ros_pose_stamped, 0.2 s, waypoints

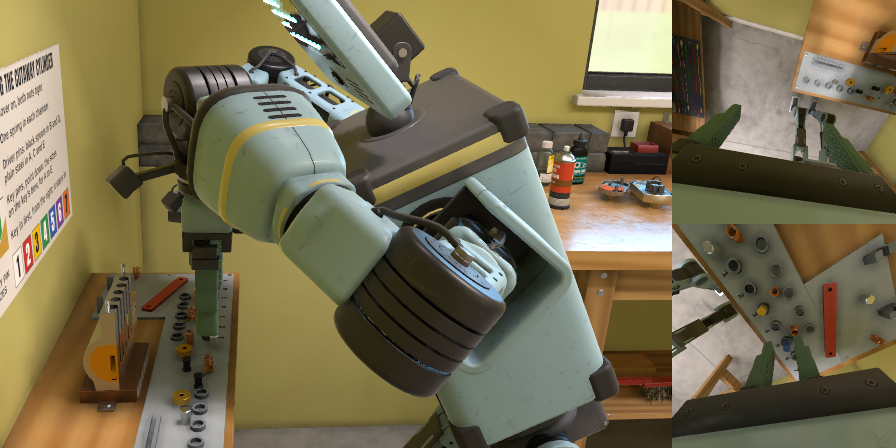R 394 -215 92, 0 0 -100, 95 -32 0, 26. L 352 307 267, 1 0 -100, 0 -100 0, 110. Base. Camera 310 1020 608, -12 -93 -34, -99 11 4
right_pose: {position: {x: 0.3937, y: -0.2151, z: 0.0923}, orientation: {x: -0.813, y: -0.583, z: 0.000, w: 0.001}}
right_gripper: {position: 0.0264}
left_pose: {position: {x: 0.3518, y: 0.3066, z: 0.2671}, orientation: {x: -1.000, y: -0.001, z: -0.004, w: 0.000}}
left_gripper: {position: 0.1100}
base: {forward: 0.0000, left: 0.0000, turn_left: 0.000}

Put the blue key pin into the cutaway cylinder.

right_pose: {position: {x: 0.3820, y: -0.2430, z: 0.0703}, orientation: {x: -0.823, y: -0.568, z: 0.005, w: 0.001}}
left_pose: {position: {x: 0.3519, y: 0.3065, z: 0.2669}, orientation: {x: -1.000, y: -0.001, z: -0.004, w: 0.001}}
base: {forward: 0.0000, left: -0.0001, turn_left: 0.000}
